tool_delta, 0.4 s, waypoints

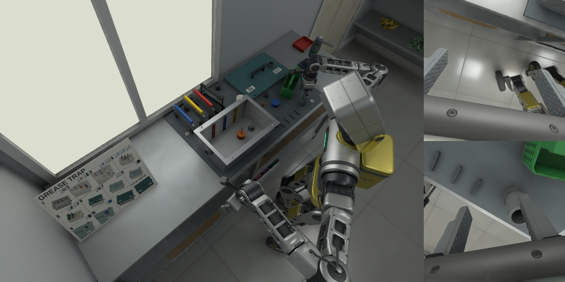R 513 1074 958, 0 100 0, 2 0 100, 60. L 100 957 318, -17 95 26, 70 -7 71, 110. Base. Camera 1219, 1 86 51, 100 -1 0

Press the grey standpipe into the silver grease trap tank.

R451533516500499477500 L501501500500500500500 B500500500
